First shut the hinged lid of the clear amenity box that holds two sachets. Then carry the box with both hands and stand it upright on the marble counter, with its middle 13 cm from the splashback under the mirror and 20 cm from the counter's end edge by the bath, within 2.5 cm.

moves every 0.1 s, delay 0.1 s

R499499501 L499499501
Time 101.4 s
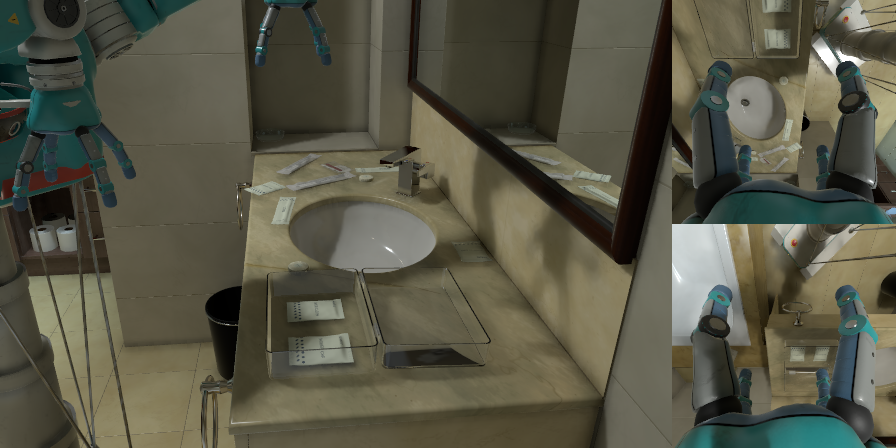C524 R421563419500600500563500577126t500427623i572500623m500572623r428500623e376521365 L484532492500600500437500422126t500573623i573500623m500427623r427500623e457492558

Rt500506503i497500501m500497501r503500501
Rt500526508i483500506m500483506r517500506
Rt500554507i465500509m500465509r535500509
Rt500574494i454500507m500454507r546500507
Rt500572480i458500502m500458502r542500502
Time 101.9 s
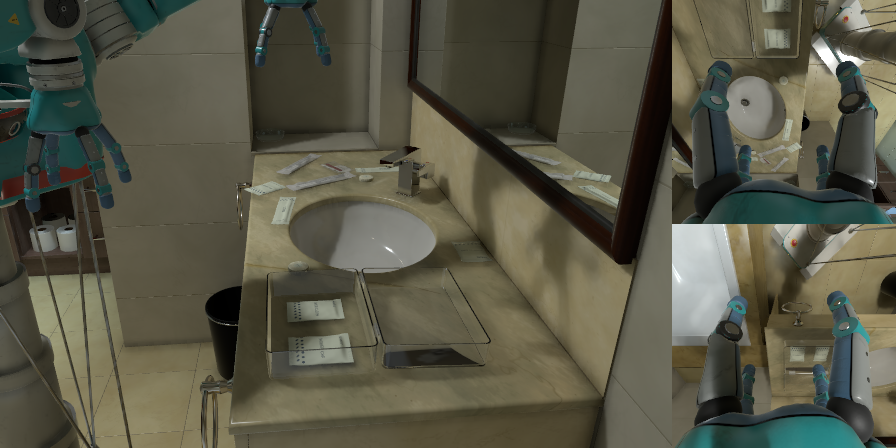C524 R420563419500600500563500577095t500451631i560500628m500560628r440500628e376521365 L484532492500600500437500422126t500573623i573500623m500427623r427500623e457492558

Rt500546480
hold
Rm500498500
Ri498500500r502500500 Lt500499500i499500500m500501500r501500500
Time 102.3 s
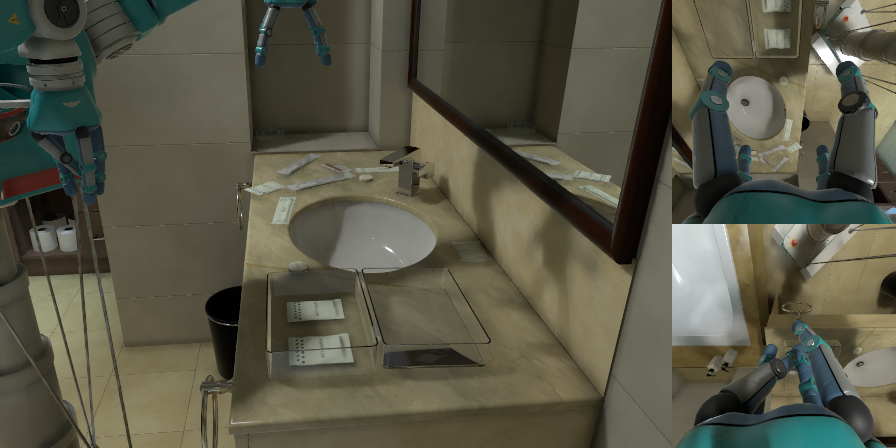C524 R420563419500600500563500577000t500518615i520500631m500523631r480500631e376521365 L484532492500600500437500422126t500573623i573500623m500427623r427500623e457492558

R503497498499498498500 L503499498499500499500t500491500i491500500m500509500r509500500
R509495496498494495500m500496499 L508499494498500498500t500488500i488500500m500512500r512500500
R515493494496490492500 L513500490498501498500t500489500i489500500m500511500r511500500
R519492493495487490500 L516501488497501497500t500492500i489500500m500511500r511500500
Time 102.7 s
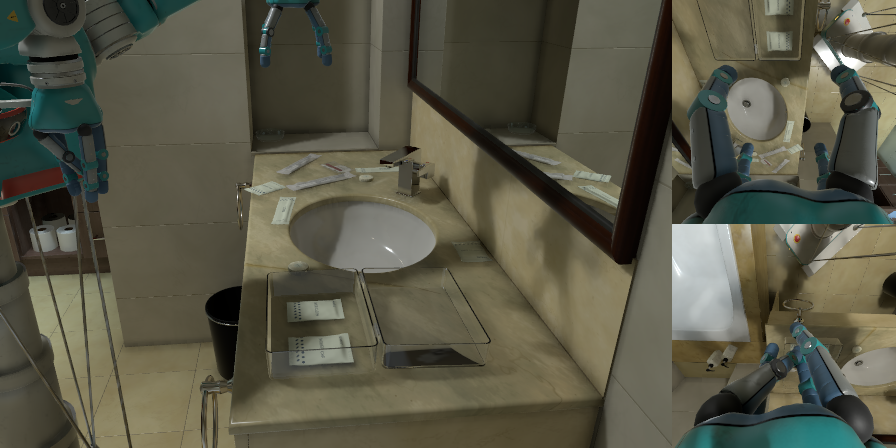C524 R423562419503600499560499580000t500518615i518500631m500525632r482500631e376520365 L486532491501600499437500422117t500565624i565500624m500435624r435500624e458492558

R521491492495485490500m500497500 L518502487497501496500t500494500i489500500m500511500r511500500
R521491492495485489500 L519501487497501496500t500495500i489500500m500511500r511500500
R521491491495486489500 L519501487496500496500t500495500i489500500m500511500r511500500
R521491491495486489500m500494499 L518501487496500497500t500494500i489500500m500511500r511500500
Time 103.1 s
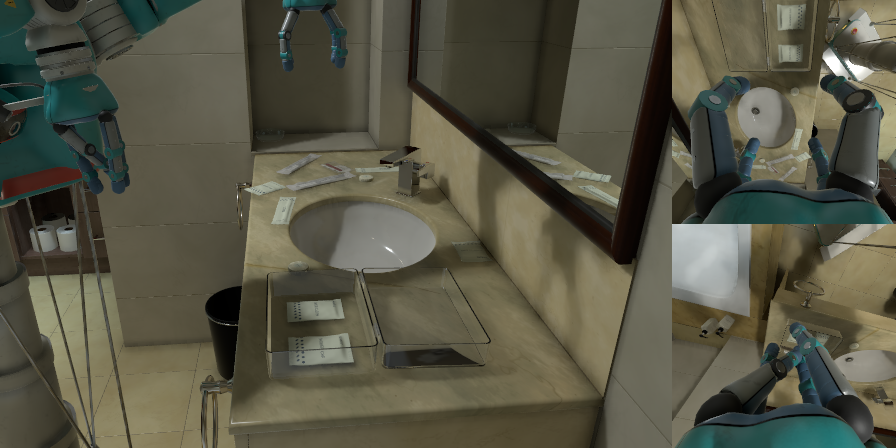C524 R432559415519598494541497591000t500518615i518500631m500525632r482500631e376518364 L494533485506600495436500423095t500556624i552500623m500448623r448500623e461492553

R522491492495485489500m500492498 L518501487497501497500t500492500i489500500m500511500r511500500
R522491492495485489500 L519501487497501496500t500492500i488500500m500512500r512500500
R521491491495486489500m500495499 L519501487496501496500t500491500i488500500m500512500r512500500
R521491491495486489500t500503497m500495499 L518501486496501496500t500492500i493500500m500507500r507500500
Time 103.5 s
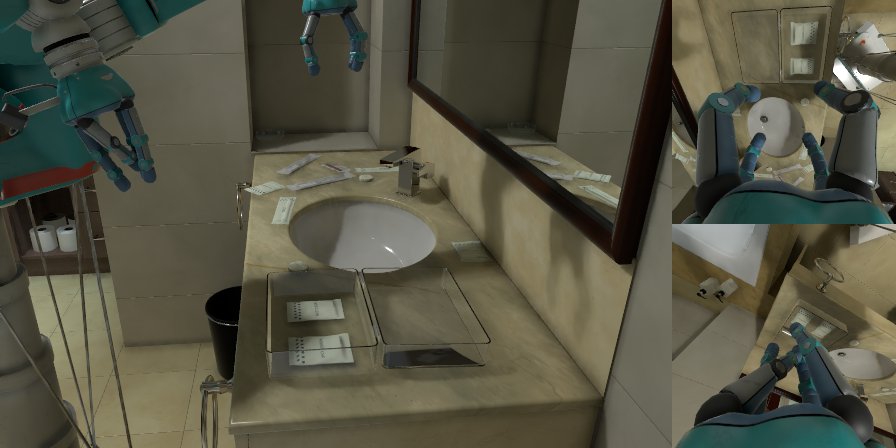C524 R443556411537593494520499598000t500518615i518500631m500523631r482500631e375517363 L503534479510599490435499424074t500548624i540500624m500460624r460500624e463492548

R521491491495486489500 L518501487496500496500t500489500i494500500m500506500r506500500e504498489
R521491491495486489500 L518501487497500496500t500488500i496500500m500504500r504500500
R521492491495485489500t500504497m500495499 L518501487497501496500t500496499i492500498m500508498r508500498
R521492492495485489500t500504496 L518502487496501496500t500488496i480500493m500520493r520500493
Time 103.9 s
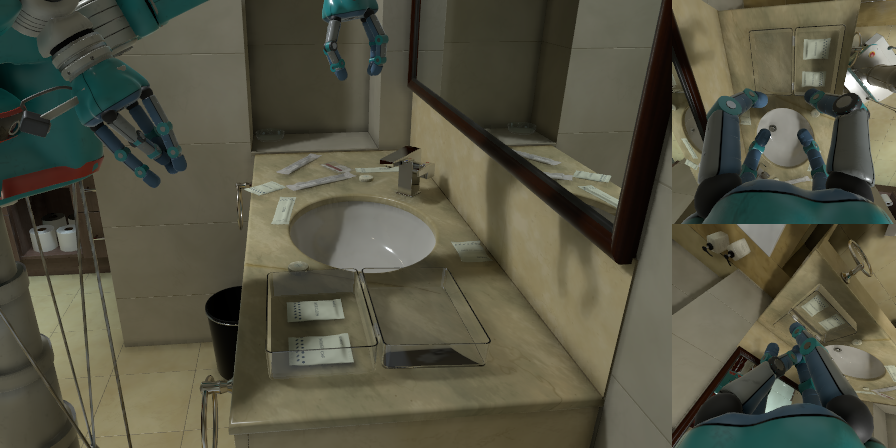C524 R453552407552585497498505600000t500518615i518500631m500523631r482500631e373517361 L512535473516597484435499424054t500536624i532500624m500468624r468500624e466492543

R520492492495486489500t500504497 L519501487496501496500t500495498i494500498m500506498r506500498
R520492492495486489500 L519500488497501496500t500488497i488500496m500512496r512500496
R520493493495485489500 L518500488497501496500t500502502i511500503m500489503r489500503
R520494494495486488500t500503497m500496499 L519501489496500497500i510500503m500490503r490500503
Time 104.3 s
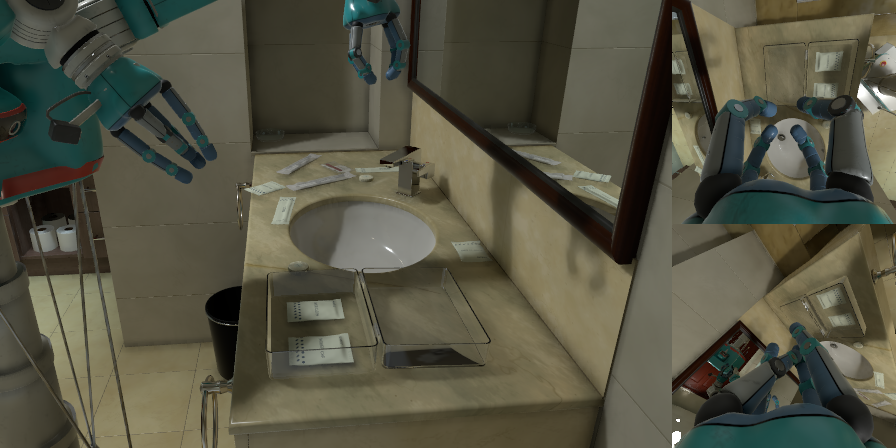C524 R463549404566575504478514596000t500518615i518500631m500523631r482500631e371519359 L521536467521596479433498425033t500526621i520500620m500480620r480500620e468493537

R519495496495486488500 L519502490496500497500
R519495497495485489500 L519501490496501496500
R518495497495485489500t500503497m500495499 L519500490496501496500
R518497498496486489500 L520500491497501496500
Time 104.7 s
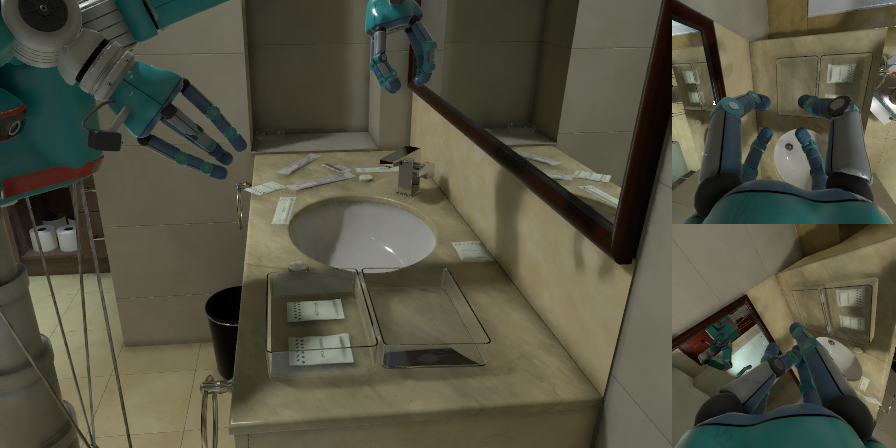C524 R472547401576564515460527588000t500518614i518500631m500523631r482500631e371523358 L530537462525593474433497426045t500529623i529500623m500471623r471500623e470496532

R518498499495486489500t500504496 L520500492497501496500
R517499500495486489500 L520500493496500496500
R516500502495485489500t500503497 L520500494496500496500
R516501503495485489500t500503497 L521500495496501496500
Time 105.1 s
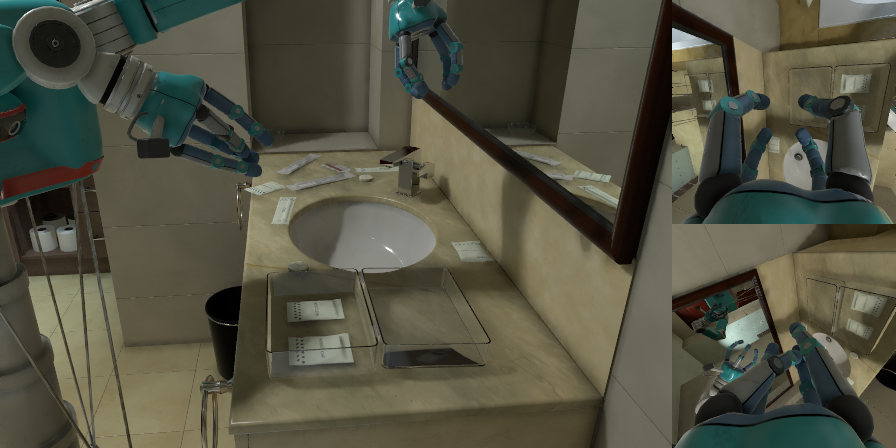C524 R481547401580552528448540576000t500518614i518500631m500523631r482500631e372527359 L539538457530590469432497427045t500530623i529500623m500471623r471500623e472498526

R515502504495486489500t500504496 L521500496496501496500
R515503506495486489500t500503497 L521500499497501496500
R512503506495487490500t500504496 L518499501497500496500
R508503506496490492500t500503497 L513498501497500497500
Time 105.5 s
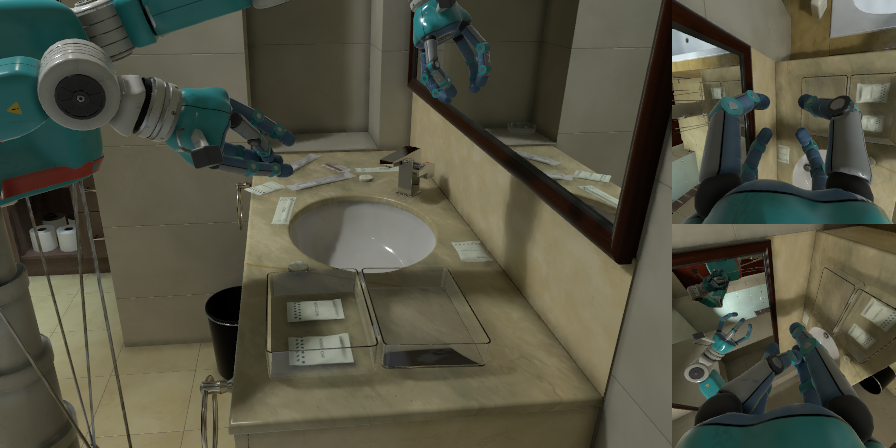C524 R488548403580542543440553560000t500518614i518500631m500523631r482500631e375534365 L549539456535587464431497428046t500530623i529500623m500471623r471500623e474502520

R504501504497494495500t500504496 L507498501
Rt500503497 L502498501
Rt500504496
R499499500t500503497
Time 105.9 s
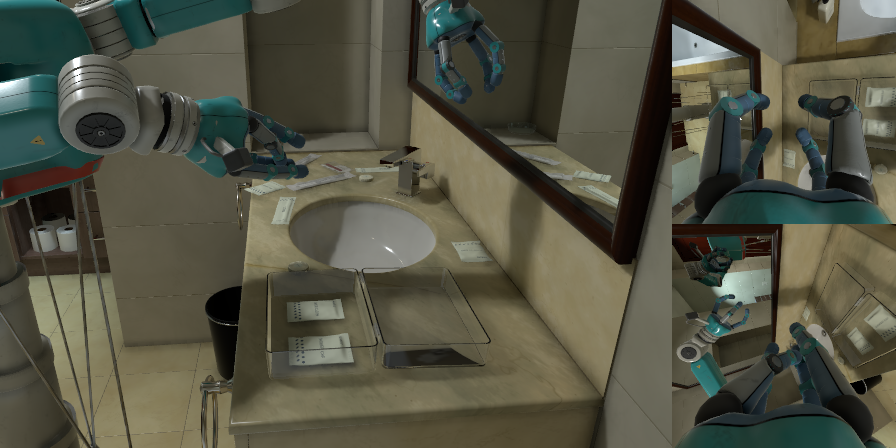C524 R490549405579537549439560552000t500518614i518500631m500523631r482500631e378538369 L553539456537585461431497428046t500530623i529500623m500471623r471500623e474503518

hold
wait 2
R499498501
R499496502m500496499 L499496501
hold
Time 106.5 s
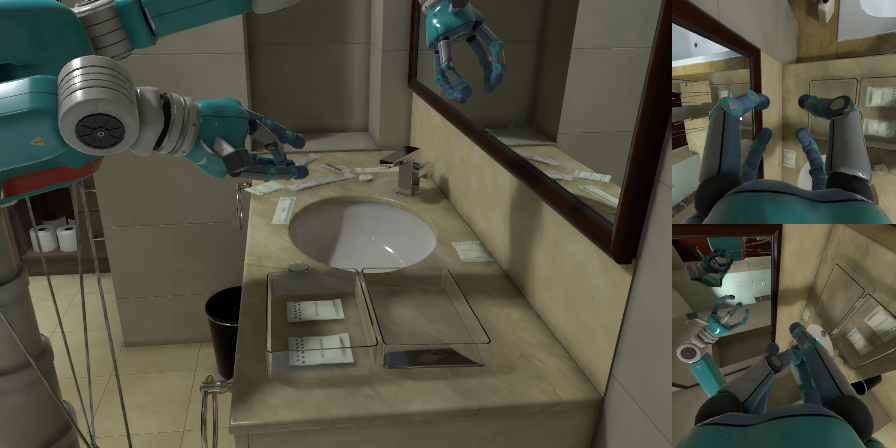C524 R490549405579537549439560552000t500518614i518500631m500523631r482500631e378538369 L553539456537585461431497428046t500530623i529500623m500471623r471500623e474503518

L498497500
Rm500496498
Rm500495498
Rm500494498
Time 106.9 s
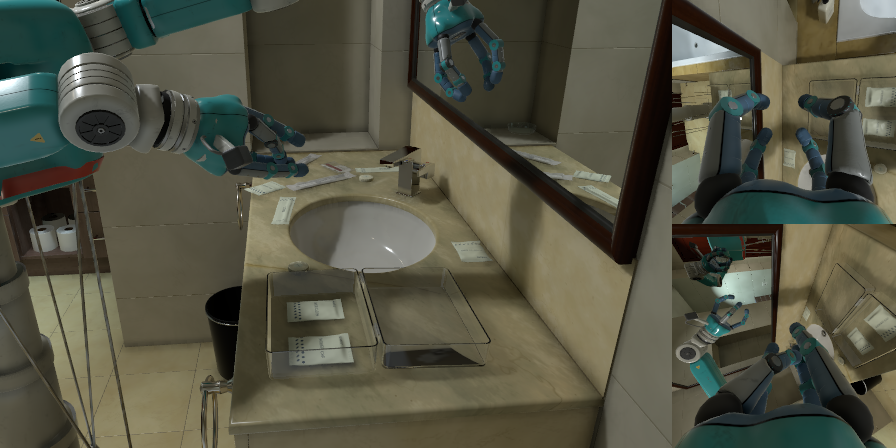C524 R490549405579537549439560552000t500518613i518500631m500522630r482500631e378538369 L553538456537585461431497428046t500530623i529500623m500471623r471500623e474503518

R498500500m500498500 L499500501
R498503500e500510501 L499504501e500505500
R499508501e501517503 L499508501e500511500
R500512502e501520503 L500511501e501516500
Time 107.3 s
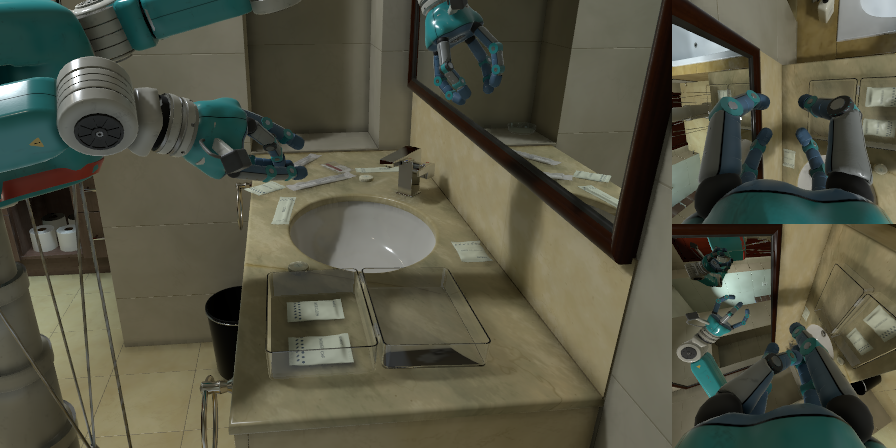C524 R490550405579537549439560552000t500518613i518500631m500523631r482500631e377539369 L553540456537585461431497428046t500530623i529500623m500471623r471500623e474504518

R500514501e501522502 L500514501e501519500
R499518501e501526502 L499518500e501522500
R499521501e500528502 L499520500e501524501
R499523501e500529502 L499524501e502525503
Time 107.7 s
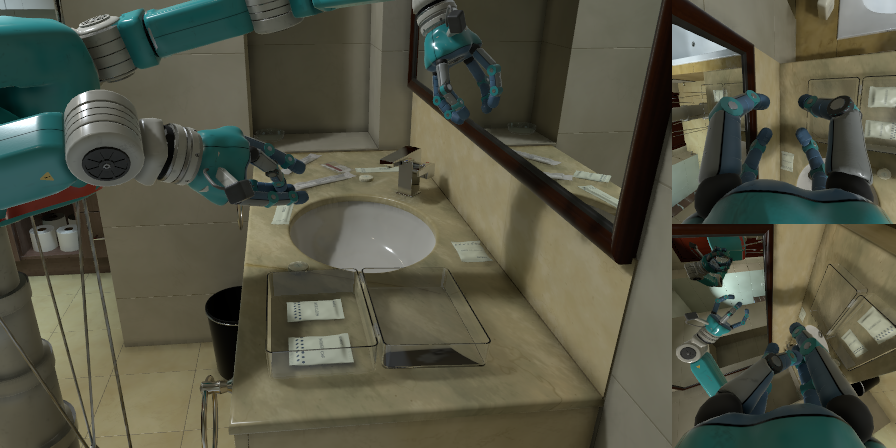C524 R490558405579537549439560552000t500518613i518500631m500523631r482500631e378549370 L553548456537585461431497428046t500530623i529500623m500471623r471500623e475512518

R499525501e500530502 L499526501e502526503
R499524501e500528502 L499523501e502525502
R499519500t500503498e501524501 L499519500e501522501
R499517501e501522500 L499517500e501520500
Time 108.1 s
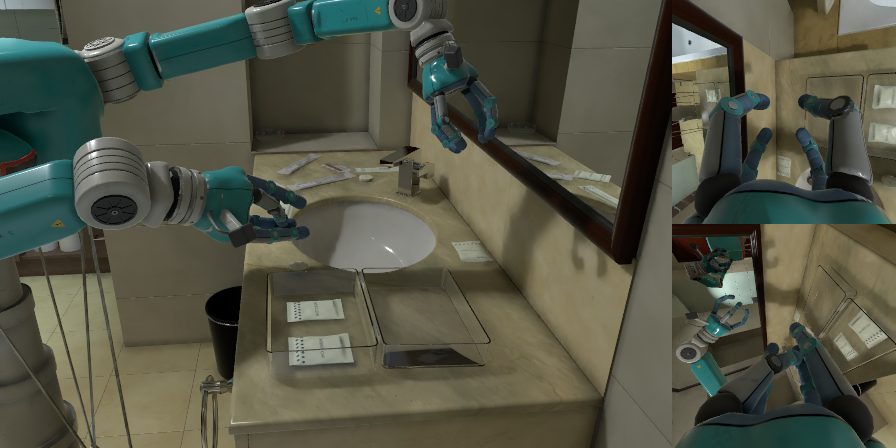C524 R490570405579537549439560552000t500519613i518500631m500523631r482500631e378562371 L553559456537585461431497428046t500530623i529500623m500471623r471500623e475523519

R499518501e501523500 L499518501e501521501
R499520501e501524500 L499519501e502522501
R500519500e501523499 L500519501e502522501
R500519500e501523499 L499519500e502522501
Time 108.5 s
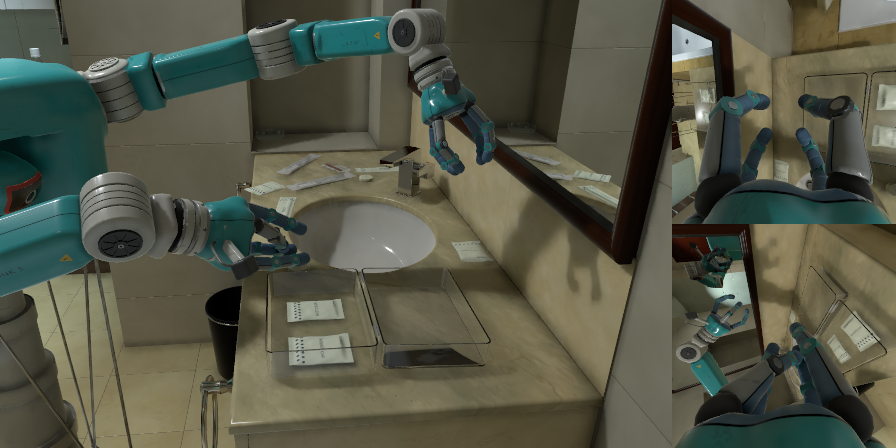C524 R490578405579537549439560552000t500519613i518500631m500523631r482500631e378572371 L553568456537585462431497428046t500530623i529500623m500471623r471500623e476533520

R499520500e501525499 L499520500e502523501
R499521501e500526499 L499521501e502523501
R499520501e501524499 L499520501e502523501
R499518500e501523498 L499518500e502522501
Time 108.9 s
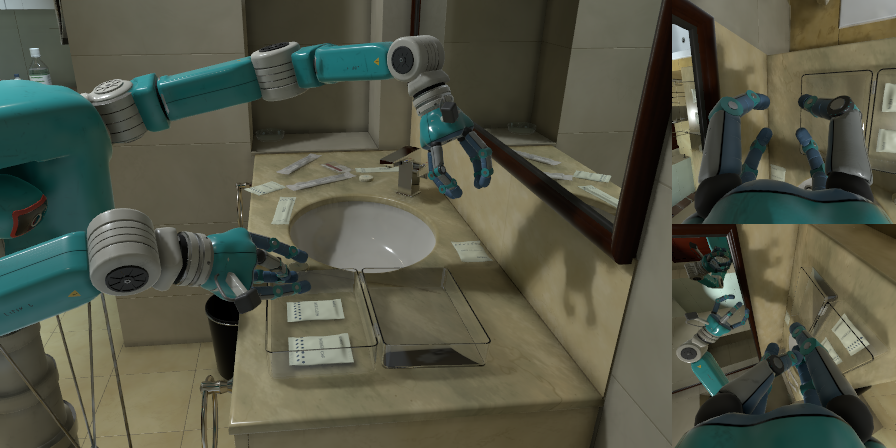C524 R490588405579537549439560552000t500519613i518500631m500523631r482500631e379583370 L553578456537585461431497428046t500530623i529500623m500471623r471500623e477543521

R499519500e501524498 L499519501e502522501
R499521501501500500500e501525498 L499521501e502523501
R500521501e501525498 L500521501e502524501
R499520500e501525498 L499521500e503524501
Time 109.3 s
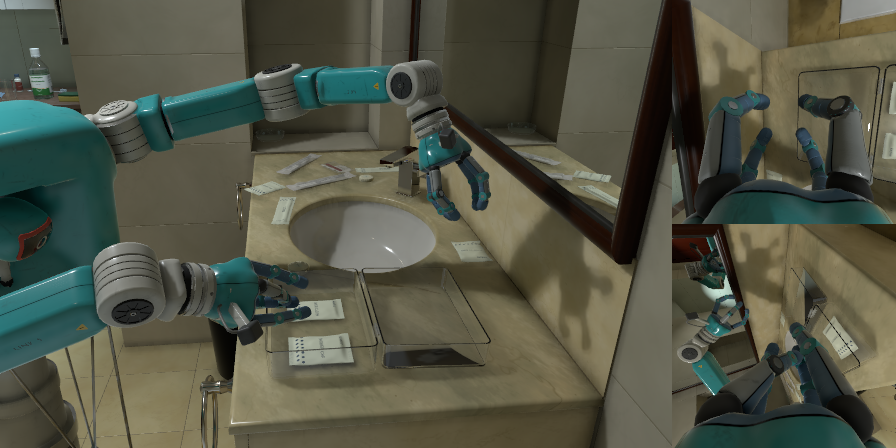C524 R490598405579537549439560552000t500519613i518500631m500523631r482500631e379594369 L553587456537585461431497428046t500530623i529500623m500471623r471500623e478552521

R499519500e501524498 L499519500e502522501
R499519501e501523498 L499518501e502522501
R499517501e502522498 L499517501e502521501
R499517500e502522498 L499518501e502521501
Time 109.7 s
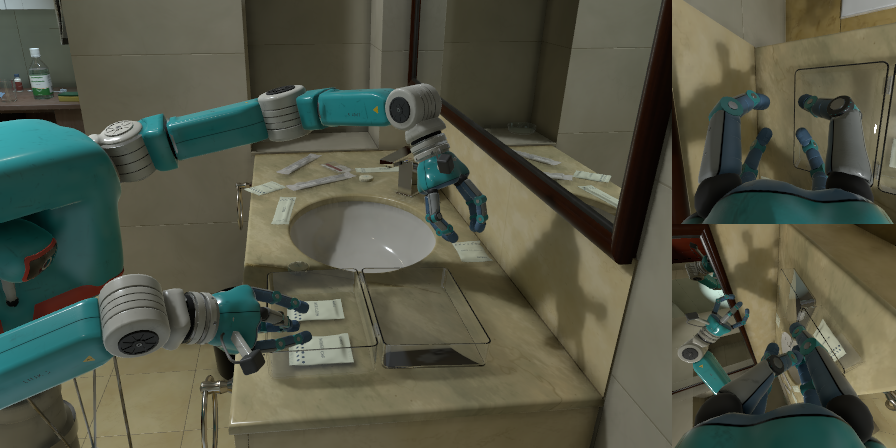C524 R490607405579537549439560552000t500519613i518500631m500523631r482500631e380604368 L553597456537585462431497428046t500530623i529500623m500471623r471500623e479563522

R499518500e501522498 L499518500500500500500e503521501
R499517501e501521497 L500517501e502520501
R500517501e502521497 L500516501e502520501
R500517501e502522497 L499517500e503521502
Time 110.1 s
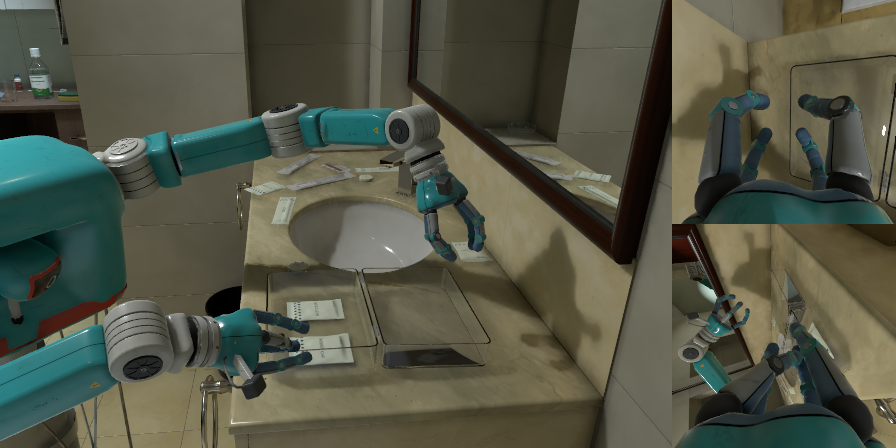C524 R490615405579537549439560552000t500519613i518500631m500523631r482500631e380614367 L554605456537585462431497428046t500530623i529500623m500471623r471500623e480571523

R499517501e502522497 L499517500e503522502
R499517500e501522496 L499517501e503521502
R499518500e502523496 L499518501e503522502
R499518501e502524496 L499518500e503523502
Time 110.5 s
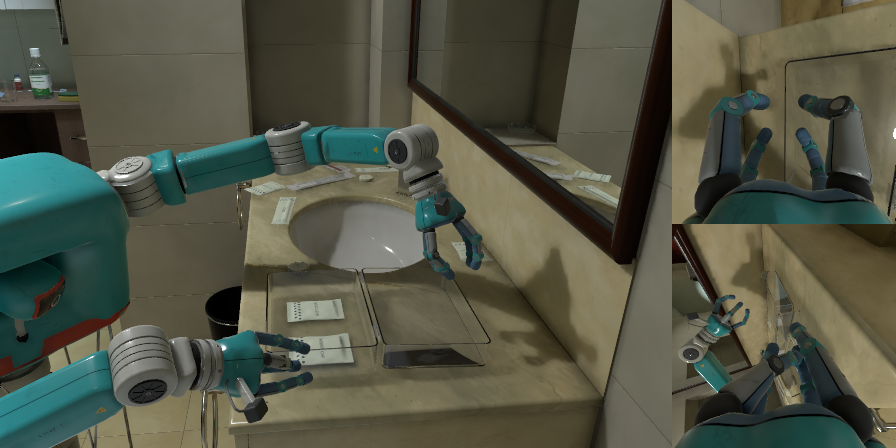C524 R490624405579537549439560552000t500519613i518500631m500523631r482500631e381623366 L553613456537585462431497428046t500530623i529500623m500471623r471500623e481581524

R499515501e503522496 L499515501e503522502
R499511501e503519495 L499511501e503520502
R499507501e502514496 L499507501e502516501
R499504500e501508498 L499504500e502510501
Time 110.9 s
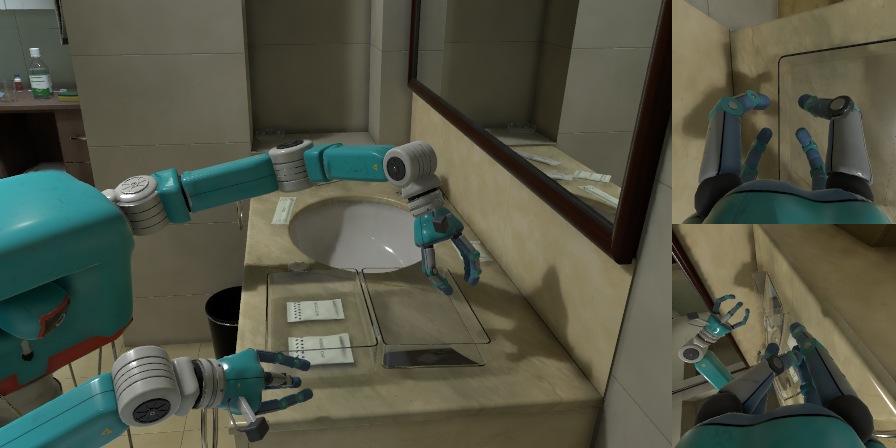C524 R490630405579537549439560552000t500519613i518500631m500523631r482500631e382633364 L553620456537585462431497428046t500530623i529500623m500471623r471500623e482590525

R499500501499500499500 L499499501e500505501
R499499501
hold
hold
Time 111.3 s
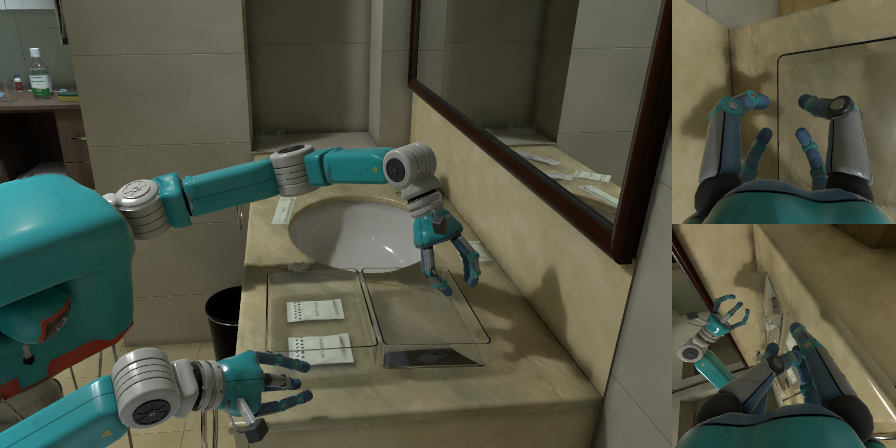C524 R490631405579537549440561552000t500519613i518500631m500523631r482500631e382635363 L553620456537585461431497428046t500530623i529500623m500471623r471500623e482593525

L499500500
L500500500t500497500i497500500m500503500r503500500
L511505501500500499500t500495500i496500500m500504500r504500500
L522512501t500495500i495500500m500505500r505500500
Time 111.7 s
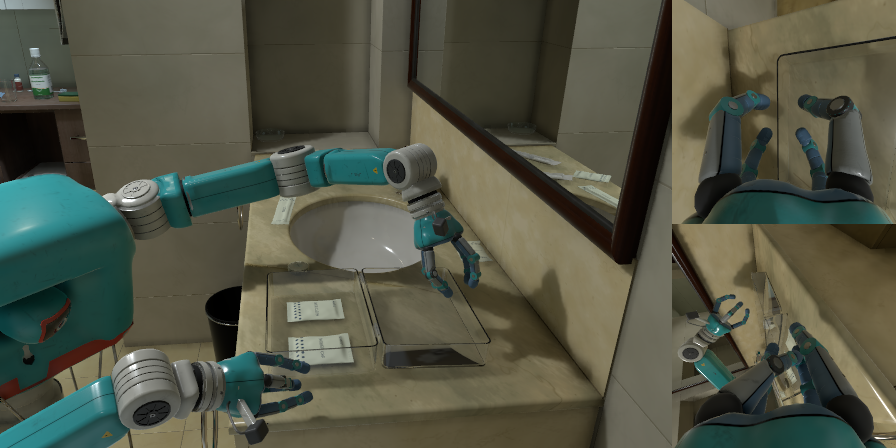C524 R490631405579537549440561552000t500519613i518500631m500523631r482500631e382635363 L554621456537585461431497428043t500528623i528500623m500472623r472500623e482593525

L520518501500501499500t500495500i495500500m500505500r505500500
L511520500t500495500i495500500m500505500r505500500
L503520501t500495500i495500500m500505500r505500500
L501519501t500495500i495500500m500505500r505500500
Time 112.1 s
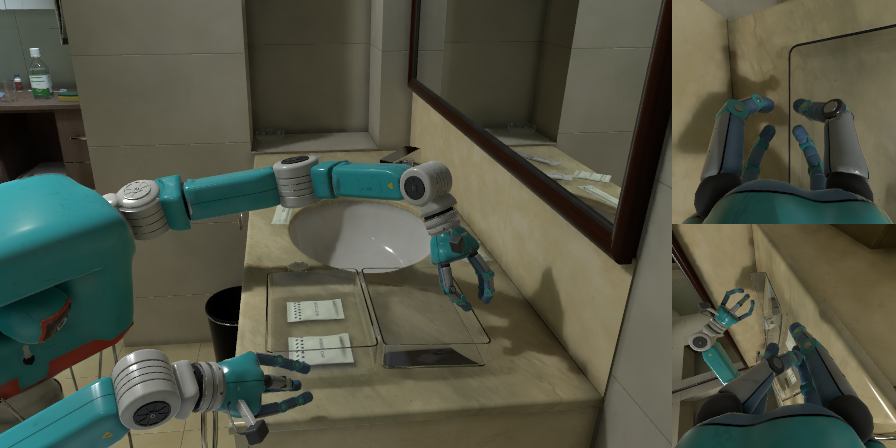C524 R490631405579537549440561552000t500519613i518500631m500523631r482500631e382635363 L561629456537584461430498429031t500522623i523500623m500477623r477500623e484597520

L500517501t500495500i495500500m500505500r505500500
L499515500t500495500i495500500m500505500r505500500
L499512500t500495500i495500500m500505500r505500500
L499508501t500495500i495500500m500505500r505500500
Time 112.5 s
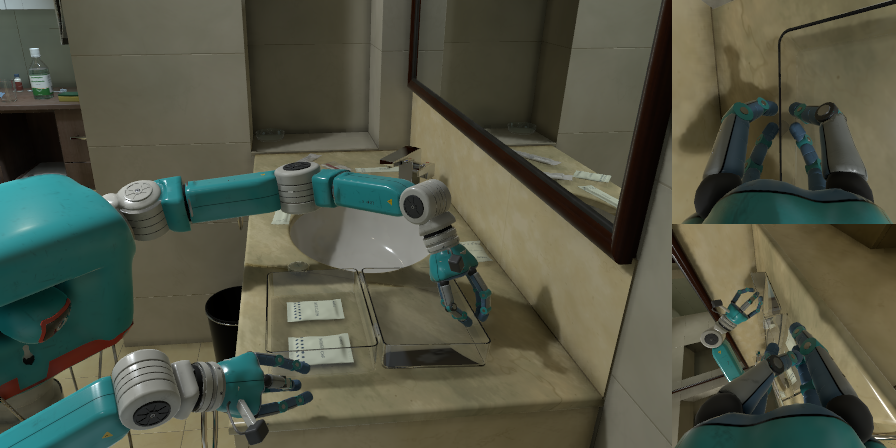C524 R490631405579537549440561552000t500519613i518500631m500523631r482500631e382635363 L561637456537584461430498429020t500516623i518500623m500482623r482500623e484600521

L499504501t500495500i495500500m500505500r505500500
Lt500495500i495500500m500505500r501500500
Lt500495500i499500500m500505500r499500500
Lt500495500i500500499m500505500
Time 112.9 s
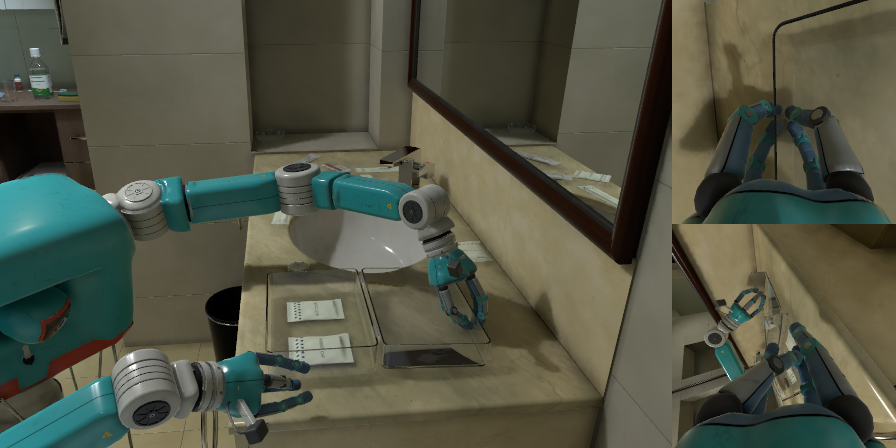C524 R490631405579537549440561552000t500519613i518500631m500523631r482500631e382635363 L561639456537584461430498429009t500510623i514500624m500488623r485500624e484602522

Lt500495500m500506500
L500499500t500500499m500506500
Lt500497498i495500498m500504498r504500499
L500498500t500492495i488500495m500510493r511500495
L500489500502499496500t500488493i483500491m500515489r516500491
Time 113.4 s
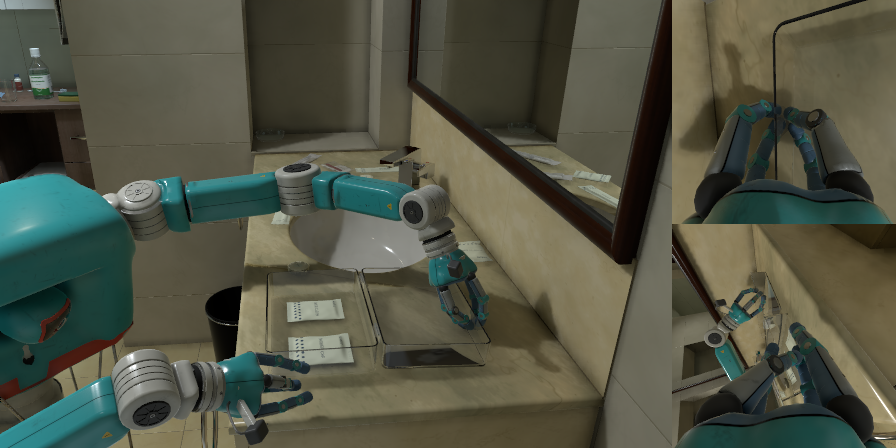C524 R490631405579537549440561552000t500519613i518500631m500523631r482500631e382635363 L561639456537584461430498429003t500509624i515500623m500492625r484500623e484602522

L500478500505497492500t500489494i486500493m500514491r515500492
L497468500508496488500i485500492m500515490r516500491
L494463499510496486500t500489494i485500492m500517489r513500493
L491461498510495485500r512500494
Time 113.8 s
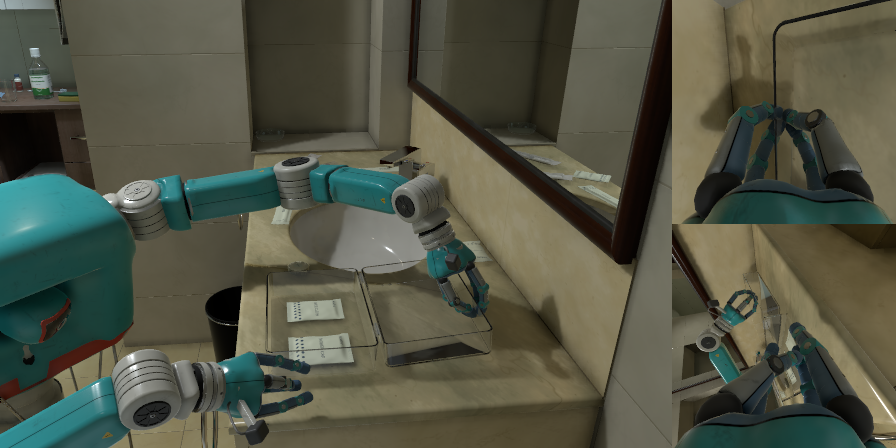C524 R490631405579537549440561552000t500519613i518500631m500523631r482500631e382635363 L561631456547583469433511426001t500506622i512500622m500491623r488500621e484597523

L488461498510494485500t500490494r510500495
L484463497509493485500
L481465497509493485500
L478467497509493485500i488500493r507500496
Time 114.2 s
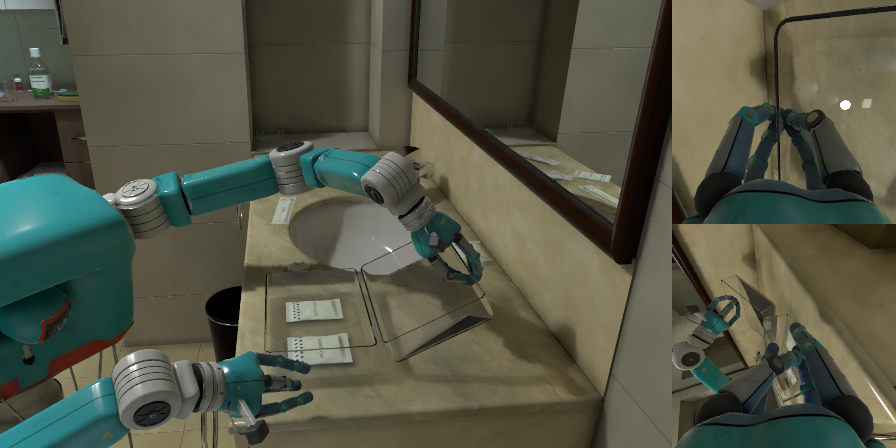C524 R490631405579537549440561552000t500519613i518500631m500523631r482500631e382635363 L557615455567573486445536424001t500506623i511500622m500491623r491500621e482590523

L476469497508492485500i489500494m501518488r510500494
L473472497507491485500
L470474496507491485500
L467477496507492484500
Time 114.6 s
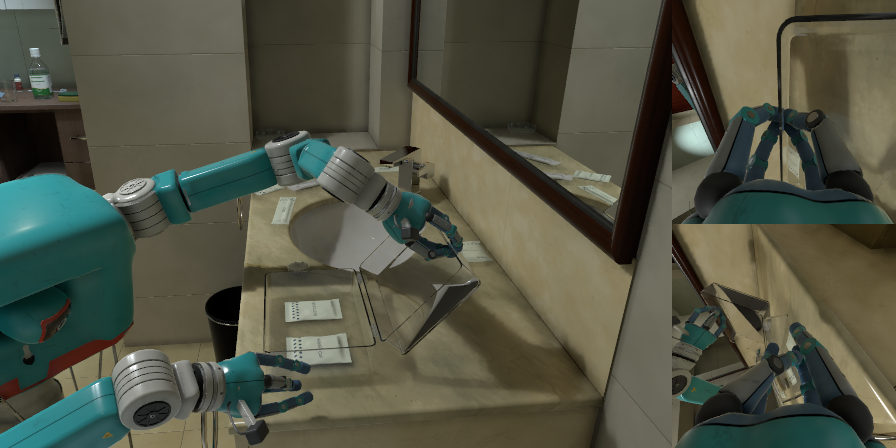C524 R490631405579537549440561552000t500519613i518500631m500523631r482500631e382635363 L548602455583556503465556425001t500506623i510500621m500491623r492500620e481585521

L464480496506492484500i491500496
L460485495504494483500e497489488
L457489495503496483500e495485491
L455494495502498483500e493481489
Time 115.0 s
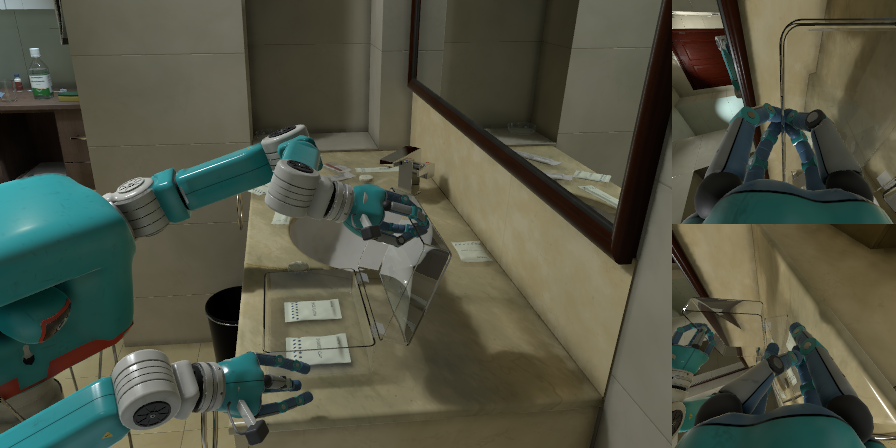C524 R490631405579537549440561552000t500519613i518500631m500523631r482500631e382635363 L533592453593532516489568428002t500506623i509500621m500491623r492500620e480580517

L455500495502499483500e491478485
L459506495502500485500e486471480
L466510495502500488500e478461473
L469513495502500490500i492500496m499519487r511500493e469455465
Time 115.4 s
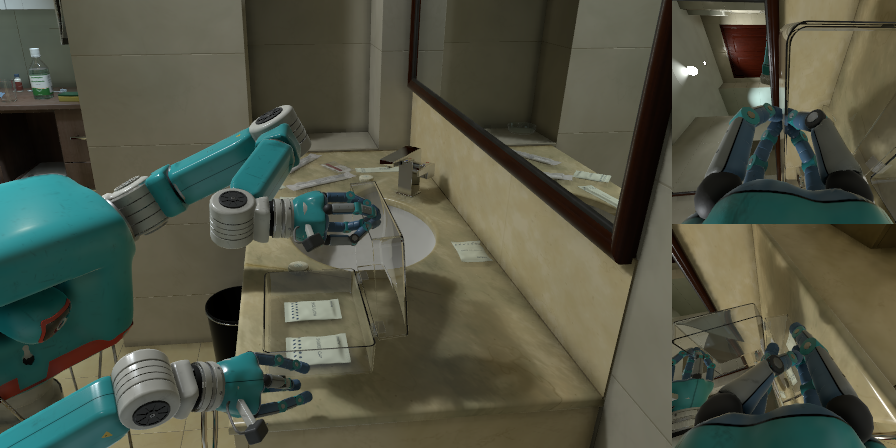C524 R490631405579537549440561552000t500519613i518500631m500523631r482500631e382635363 L514588451598505518510570429003t500507623i510500622m500491624r492500620e475570511

L466518494502500489500e456454448
L463523494503500487500i487500492m500518489r510500494e446461432
L470523496502499488500e450479434
L480519498501499492500e462494449
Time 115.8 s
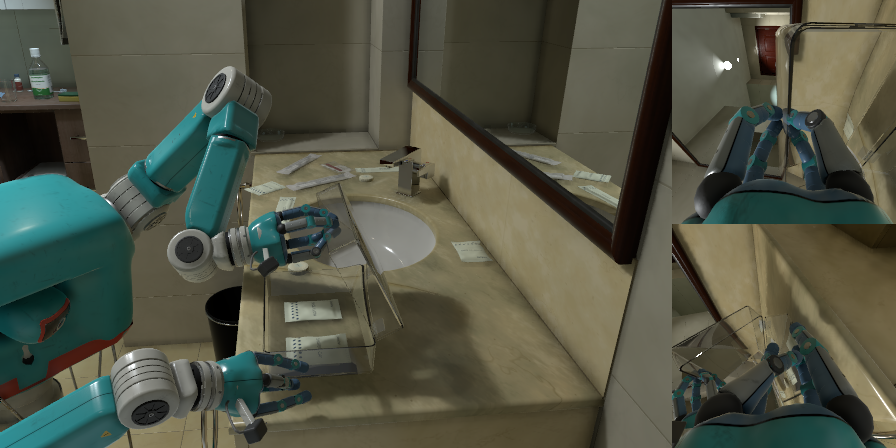C524 R490631405579537549440561552000t500519613i518500631m500523631r482500631e382635363 L499592449597482518525568431004t500507623i511500622m500489624r491500621e457550490

L490513499500499498500e479500472
hold
L501505501500500503500
hold
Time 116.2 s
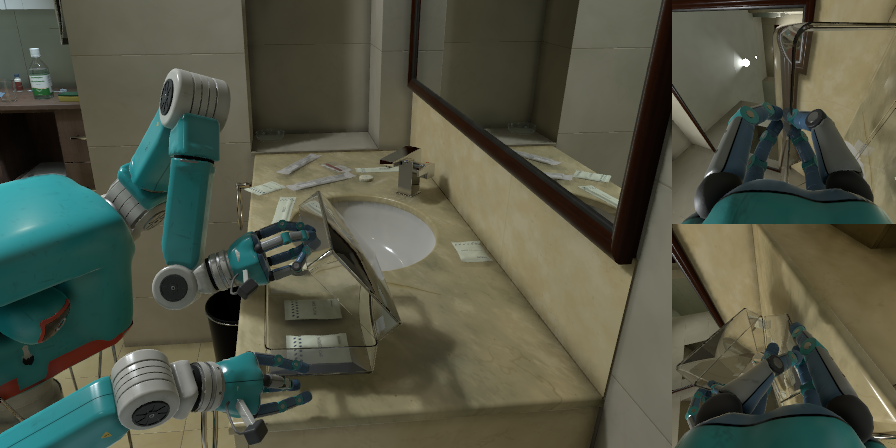C524 R490631405579537549440561552000t500519613i518500631m500523631r482500631e382635363 L492596449594471518534566432005t500508624i511500622m500489624r490500621e447548476

hold
Li499500499m500505497
Lt500492496i503500500m500497500
Lm500494502
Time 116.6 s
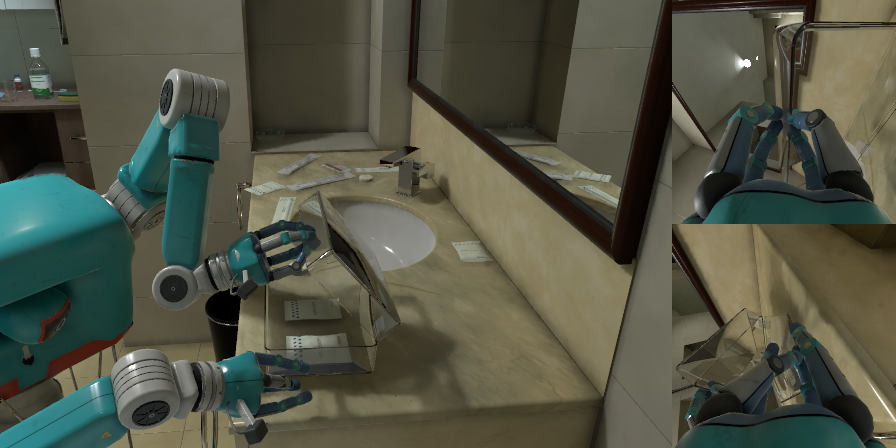C524 R490631405579537549440561552000t500519613i518500631m500523631r482500631e382635363 L492596449594471518534566433005t500508623i512500622m500489624r491500621e447548475

Lt500493496i507500502m500493502
L502503500i507500502m500493502
Li507500502m500493502
L501501501i507500502m500493502
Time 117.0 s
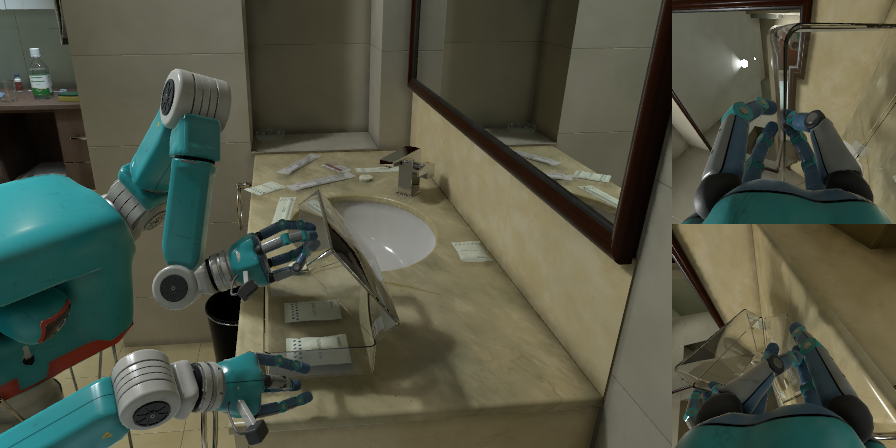C524 R490631405579537549440561552000t500519613i518500631m500523631r482500631e382635363 L493597448594473518532566432011t500505622i520500624m500480626r493500620e447548476

Li507500502m500493502
Li507500502m500493502
Li507500501m500493501
Li507500501m500493501
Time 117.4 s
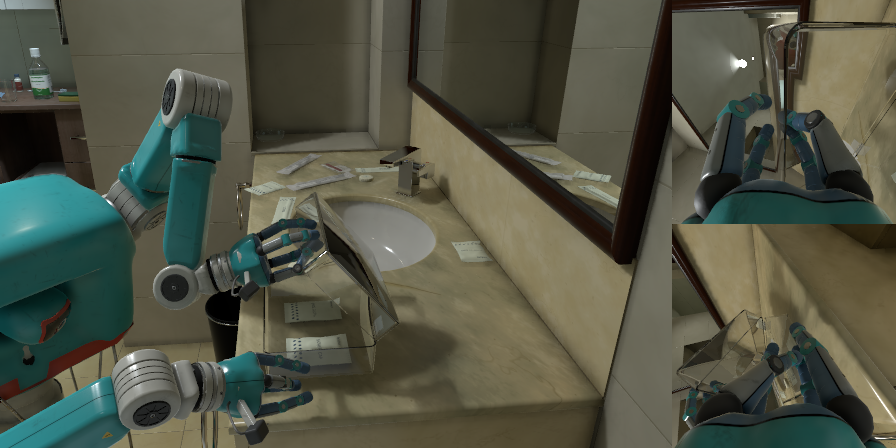C524 R490631405579537549440561552000t500519613i518500631m500523631r482500631e382635363 L493597449595473518532567432019t500505622i528500626m500472628r493500620e447548476

Li507500501m500492501
Li507500501m500492501
Li507500501m500492501
Li507500501m500492501
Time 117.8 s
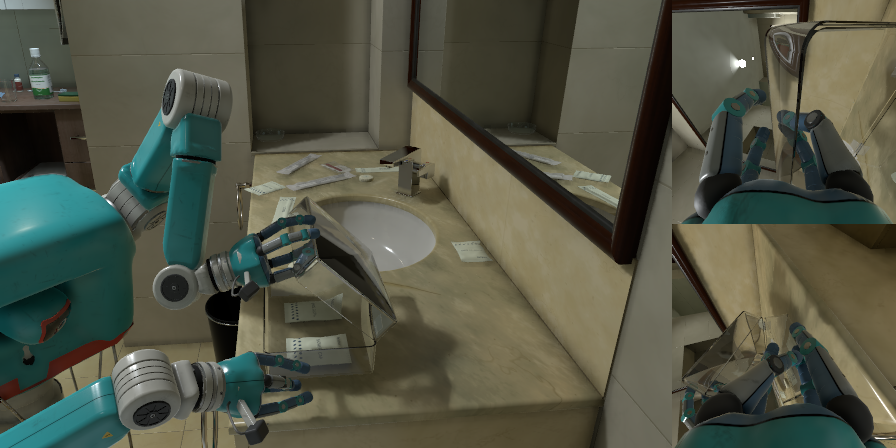C524 R490631405579537549440561552000t500519613i518500631m500523631r482500631e382635363 L493597449595474518531567432027t500505622i536500627m500464629r493500620e447548476

L500499501i507500500m500492500
Li508500500m500492500
Li508500500m500492500
Li508500500m500492500
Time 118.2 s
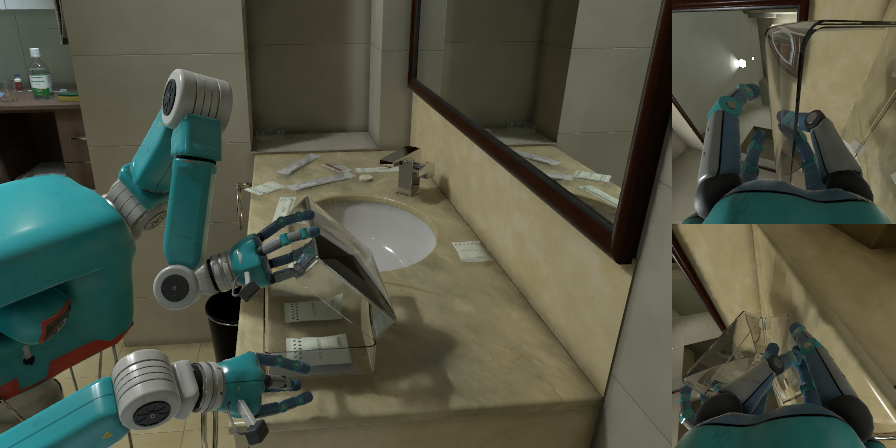C524 R490631405579537549440561552000t500519613i518500631m500523631r482500631e382635363 L493597449595474518531567432037t500505622i544500628m500455630r493500620e447548476

Li508500499m500492499
L497501500499500503500i508500499m500492499
L493505500499501507500i508500499m500492499
L490509499499503511500i508500499m500492499
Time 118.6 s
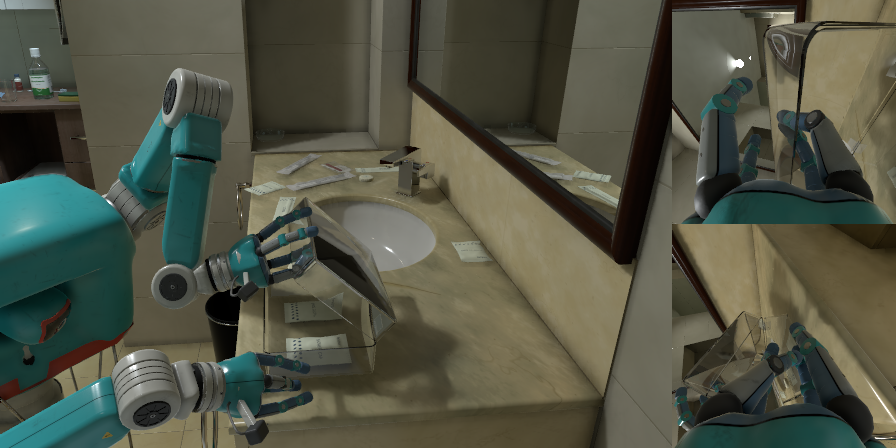C524 R490631405579537549440561552000t500519613i518500631m500523631r482500631e382635363 L492598449596477518529567432046t500505622i553500627m500446629r493500620e447548476

L487512499499503514500i508500498m500492498
L487513499499503515500i508500498m500492498
L487513499499503515500i507500498m500492498
L487513500499503514500t500494497i507500498m500493498
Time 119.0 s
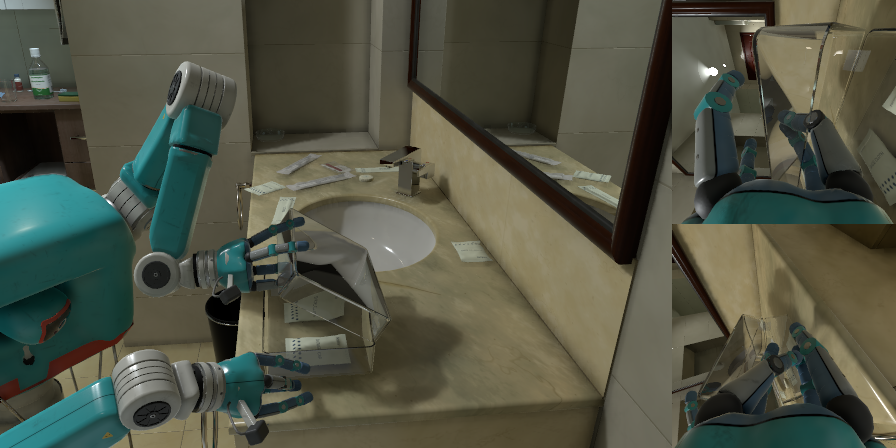C524 R490631405579537549440561552000t500519613i518500631m500523631r482500631e382635363 L488605448599498514512570430055t500505622i562500626m500436628r493500620e448547480

L488513500499503513500t500494496i507500498m500495498
L489514500499503514500i507500498m500497499
L490514499499503514500i507500497
L491515499499503513500t500493496i507500497m500497499
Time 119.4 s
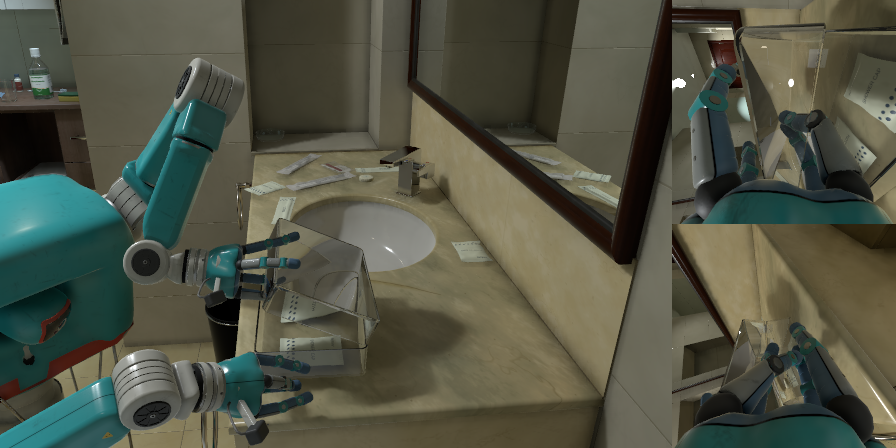C524 R490631405579537549440561552000t500519613i518500631m500523631r482500631e382635363 L483612447598519509494570429059t500505622i570500623m500432627r493500619e450546484

L491516500499502513500i507500497m500497499
L492516500499502513500i507500497m500497499
L494514500499503511500i507500497
L494514500499502510500i507500497m500497499
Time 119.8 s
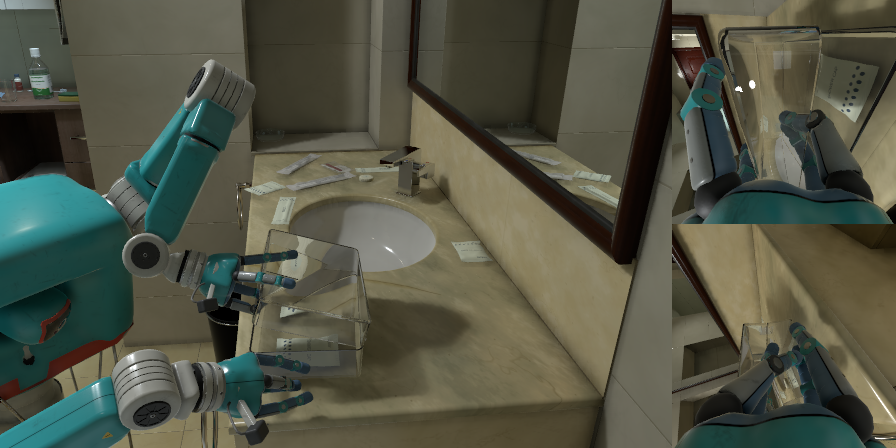C524 R490631405579537549440561552000t500519613i518500631m500523631r482500631e382635363 L480620447593537506478566428063t500505621i578500620m500429625r493500619e454548488

L495514500499502510500i507500496m500497499
L493512500499502509500i507500496m500497499
L490509500499501506500i507500496m500497499
Rm500496500 L488505500500501504500i506500496m500497499
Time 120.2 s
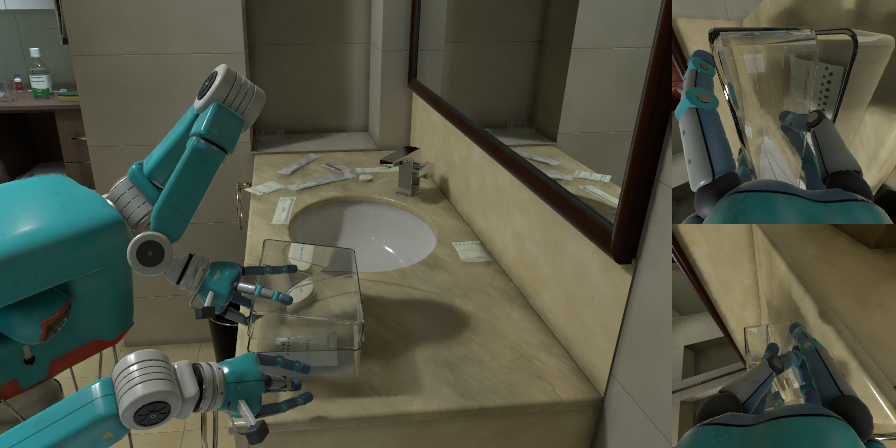C524 R490631405579537549440561552000t500519613i518500631m500523631r482500631e382635363 L477627447587549503468562428067t500505622i586500616m500424623r493500619e458550490

L487502499i506500496m500497499e495498494
L488500499e494497493
Rm500495499 L490500499e496499493
L491501500i504500497m500497498
